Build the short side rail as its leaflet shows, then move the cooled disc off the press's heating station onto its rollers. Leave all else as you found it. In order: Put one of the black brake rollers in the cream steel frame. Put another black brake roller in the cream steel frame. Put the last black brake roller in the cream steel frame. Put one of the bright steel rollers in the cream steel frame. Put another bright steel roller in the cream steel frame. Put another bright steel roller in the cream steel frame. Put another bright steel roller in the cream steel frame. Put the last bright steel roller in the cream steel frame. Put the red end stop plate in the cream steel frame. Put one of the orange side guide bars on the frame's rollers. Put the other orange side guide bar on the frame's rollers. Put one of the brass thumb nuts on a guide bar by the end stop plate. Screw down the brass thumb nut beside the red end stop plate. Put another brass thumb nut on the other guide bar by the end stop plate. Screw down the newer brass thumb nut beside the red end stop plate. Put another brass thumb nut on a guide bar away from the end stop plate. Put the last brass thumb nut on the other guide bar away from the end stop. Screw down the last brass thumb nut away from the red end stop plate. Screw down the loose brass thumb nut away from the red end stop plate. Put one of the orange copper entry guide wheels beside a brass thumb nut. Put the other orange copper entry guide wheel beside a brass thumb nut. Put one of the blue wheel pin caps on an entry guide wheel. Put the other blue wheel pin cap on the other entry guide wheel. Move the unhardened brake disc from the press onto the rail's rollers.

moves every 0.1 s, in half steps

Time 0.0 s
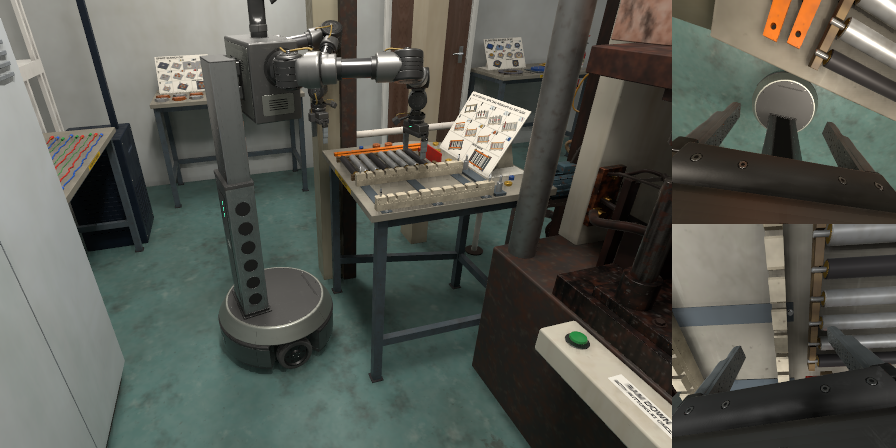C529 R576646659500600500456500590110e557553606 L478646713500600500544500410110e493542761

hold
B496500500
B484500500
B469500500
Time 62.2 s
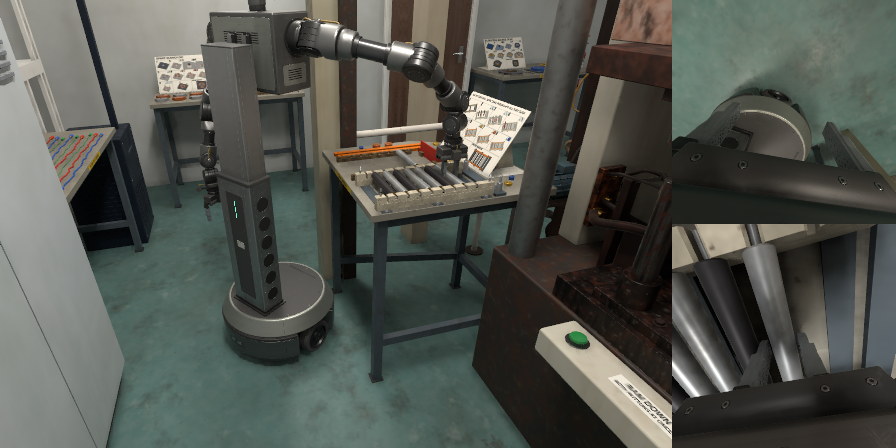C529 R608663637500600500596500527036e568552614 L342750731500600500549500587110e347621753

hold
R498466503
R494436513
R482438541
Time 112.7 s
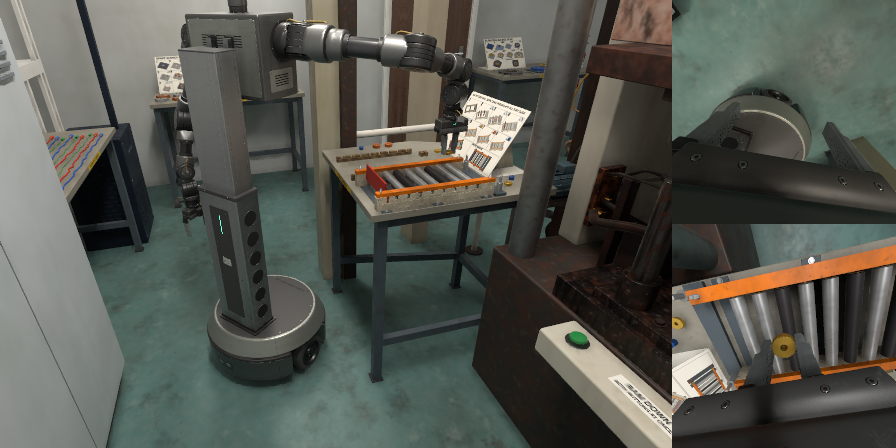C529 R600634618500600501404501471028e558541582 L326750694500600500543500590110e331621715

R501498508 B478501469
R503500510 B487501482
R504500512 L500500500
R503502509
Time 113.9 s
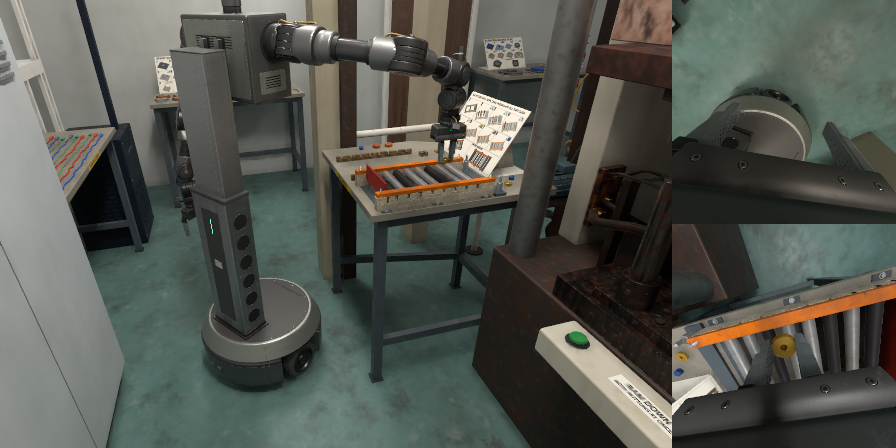C529 R593633604500600500403500474028e550541567 L326750694500600500548500588110e332621715

R426490537500450500500
R411506548500438500500
R401518556500430500500
R401520556499430502500
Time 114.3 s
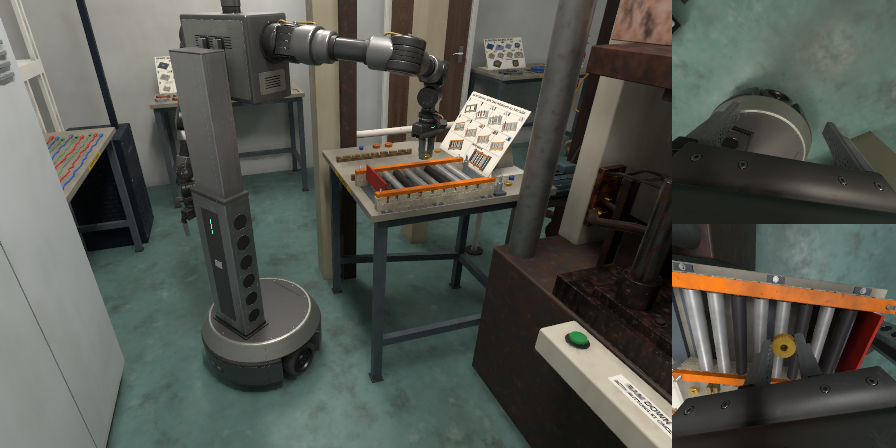C529 R576633613501600500423501437028e549540564 L326750694500600500548500588110e332621715

R402520554501430503500
R399520555501428503500
R399518555500430500500
R397518555500430500500e520520548
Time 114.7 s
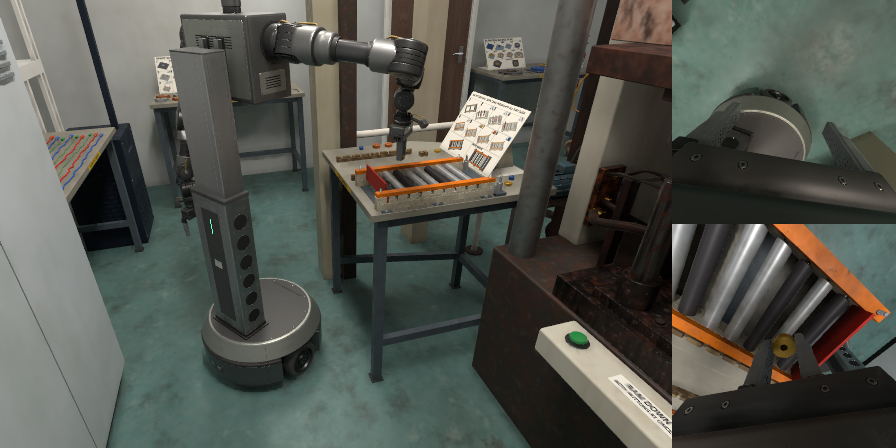C529 R555638624500600500464500407028e551544569 L326750694500600500548500588110e332621715

R399520555499430502500e524524557
R401520556501430503500e523528572
R402520554500430500500
R406520552500432500500
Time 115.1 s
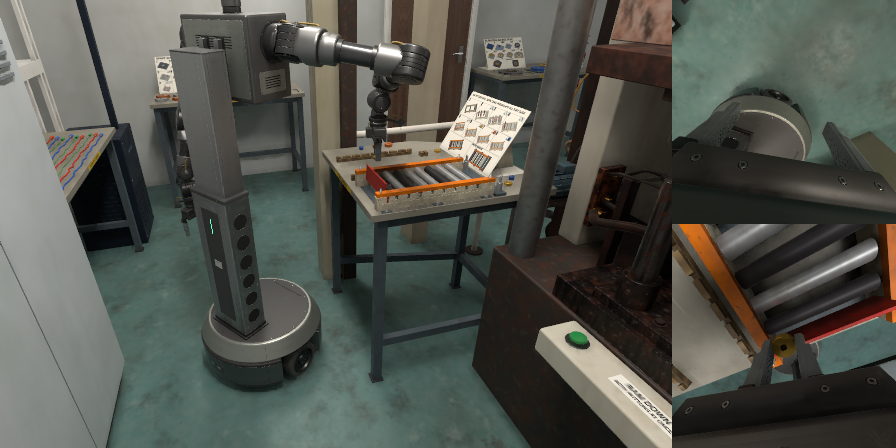C529 R534642635500600500513500401028e556550584 L326750694500600500548500588110e332621715

R419530544500444500500
R440536531501460503500
R467526516501478503500
hold
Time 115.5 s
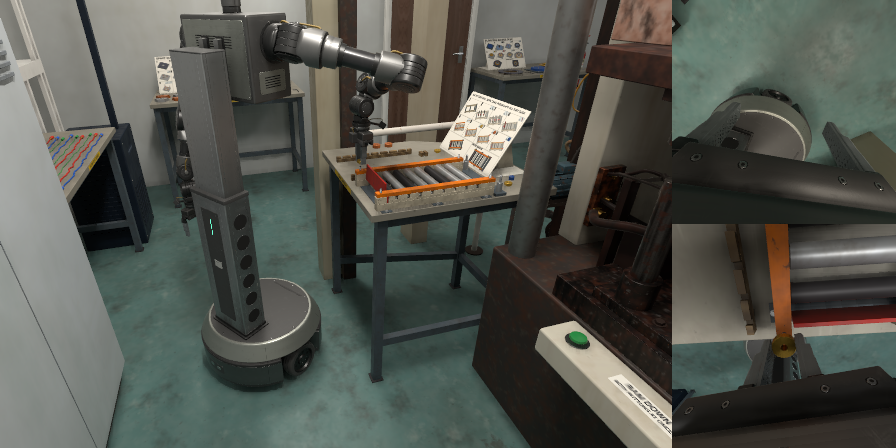C529 R521648642499600500543500410028e557558598 L326750694500600500548500588110e332621715

R500500500
hold
hold
hold
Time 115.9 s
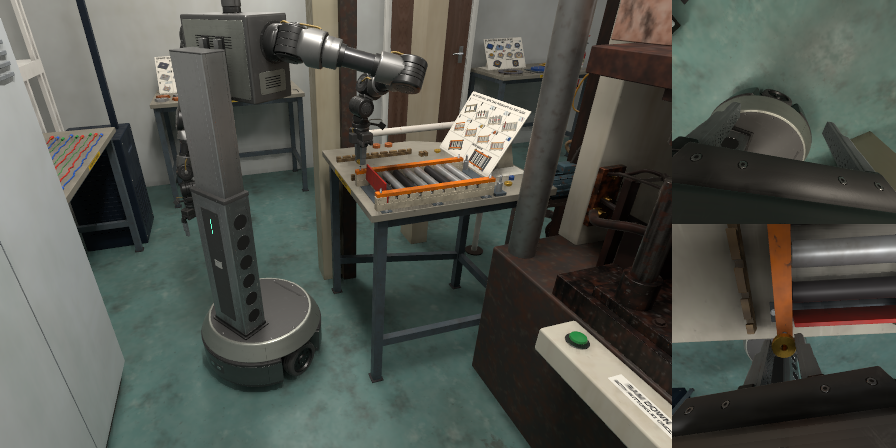C529 R521648642499600500544500410028e557558598 L326750694500600500548500588110e332621715

hold
R503500499
hold
hold
